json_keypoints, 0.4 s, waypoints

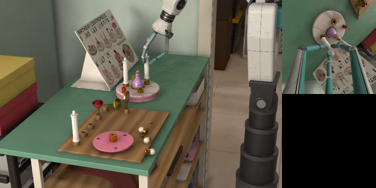R 526 -180 136, 41 8 -91, 89 21 42, 16, tips 0 -15 199, 12 7 199, -11 8 198. Camera -169 1614 813, 34 -85 -40, -93 -37 -2
{"arm": {"points": [477.4, -189.4, 245.5, 510.7, -183.6, 129.0, 542.3, -176.3, 143.9], "thumb": [0.0, -15.4, 198.7], "index": [11.7, 7.0, 198.9], "middle": [-11.3, 7.7, 198.4]}}

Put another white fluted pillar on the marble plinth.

{"arm": {"points": [477.3, -189.8, 233.1, 516.9, -182.6, 119.5, 535.5, -178.2, 128.3], "thumb": [0.0, -6.5, 195.4], "index": [-1.3, 0.5, 194.3], "middle": [2.3, 1.9, 193.4]}}
